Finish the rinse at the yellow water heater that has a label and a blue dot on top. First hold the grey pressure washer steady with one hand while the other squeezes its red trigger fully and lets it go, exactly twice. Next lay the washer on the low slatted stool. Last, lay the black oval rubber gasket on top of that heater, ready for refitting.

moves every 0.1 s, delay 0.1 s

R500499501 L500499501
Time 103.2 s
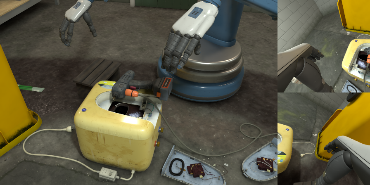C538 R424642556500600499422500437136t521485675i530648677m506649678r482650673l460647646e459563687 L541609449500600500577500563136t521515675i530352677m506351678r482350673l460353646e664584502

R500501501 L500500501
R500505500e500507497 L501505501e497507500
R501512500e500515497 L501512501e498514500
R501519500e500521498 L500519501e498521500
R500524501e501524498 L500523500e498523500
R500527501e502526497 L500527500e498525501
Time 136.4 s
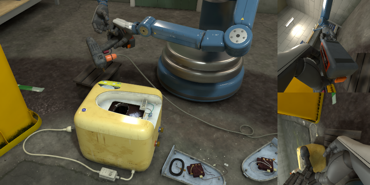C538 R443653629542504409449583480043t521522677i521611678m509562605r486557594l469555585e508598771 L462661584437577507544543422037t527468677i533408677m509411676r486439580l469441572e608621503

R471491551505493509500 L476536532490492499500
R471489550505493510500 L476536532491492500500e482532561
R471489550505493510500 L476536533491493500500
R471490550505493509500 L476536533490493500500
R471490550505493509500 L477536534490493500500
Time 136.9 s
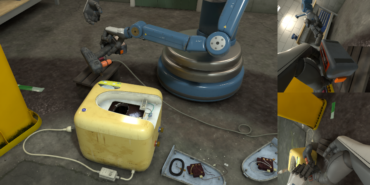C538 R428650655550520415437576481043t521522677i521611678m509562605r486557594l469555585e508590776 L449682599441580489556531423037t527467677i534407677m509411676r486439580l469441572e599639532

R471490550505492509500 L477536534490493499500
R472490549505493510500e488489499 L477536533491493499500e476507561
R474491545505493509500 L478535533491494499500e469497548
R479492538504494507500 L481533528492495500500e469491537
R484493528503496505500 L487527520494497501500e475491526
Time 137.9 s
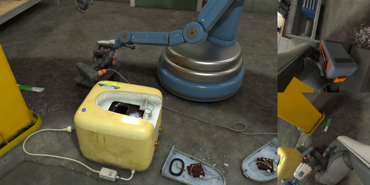C538 R409645689555541427426563479043t521522677i521611678m509562605r486557594l469555585e503583776 L433716618448578466569515429037t527467677i534407677m509410677r486439580l469441572e579641569

L502503501499501500500
hold
Lt501466490
hold
hold
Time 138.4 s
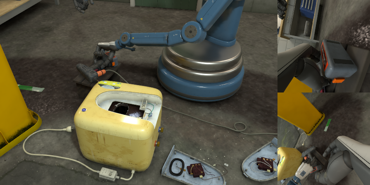C538 R409645689555541427426563479043t521522677i521611678m509562605r486557594l469555585e502583776 L433719619448578465569514429037t525466677i534407678m509409677r486439580l469441572e577640569

hold
R502498500
Lt502466490m499513495
R502498499
hold
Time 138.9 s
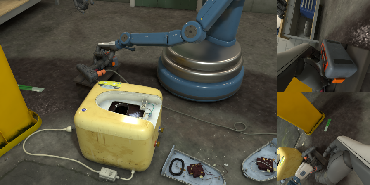C538 R409645689555541427426563479043t521522677i521611678m509562605r486557594l469555585e503583776 L433719619448578465569514429037t525466677i534407678m509408677r486439580l469441572e577640569

hold
L500499499t503471492i498513497m499511496
Lt501488498i499506499m500505499
Lt500501500i500499500m501500500
R501498500 Lm500499500
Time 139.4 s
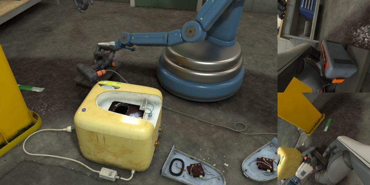C538 R409645689555541427426563479043t521522677i521611678m509562605r486557594l469555585e503583776 L433719619448578465569514429038t525466677i534406678m509408677r486439580l469441572e577640569

Li500499500
Lt499500500i500499500m499499500
Lt499502500i500498500m500498500
Lt499505500i500494500m500492500r500501502l500501502
Lt497508499i500490500m500488500r500501505l500501504
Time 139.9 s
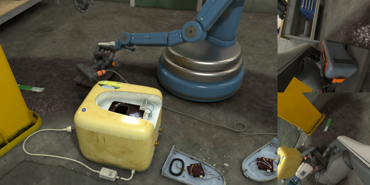C538 R409645689555541427426563479043t521522677i521611678m509562605r486557594l469555585e503583776 L433719618447578465569514429042t525469677i534404678m509406677r486439580l469441572e577640569

Lt497508499i500488500m500487500r500502505l501503509
Lt498504499i500492500r500502509l501501506
Lt499501500l501501503
Lr500501507l500500502
Lr500500503l500500502
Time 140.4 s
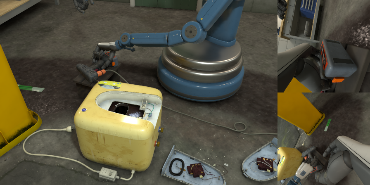C538 R409645689555541427426563479043t521522677i521611678m509562605r486557594l469555585e503583776 L433719618447577465568514429064t522477676i534391678m509391677r486442589l469443580e577640569

L500497500r500500503e496497497
Ll501500502e494495495
L500496499l501500502e493495494
Le494495495
L501496500l500501502e494495494
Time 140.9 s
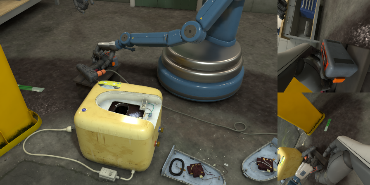C538 R409645689555541427426563479043t521522677i521611678m509562605r486557594l469555585e503583776 L433719618447577465568514429064t522477677i534391678m509391677r486442593l469444583e576639567

L500492500e492492490
L500485500l501501501e489489484
L500478500e487485479
L500471500e489486479
L500465500e491487480
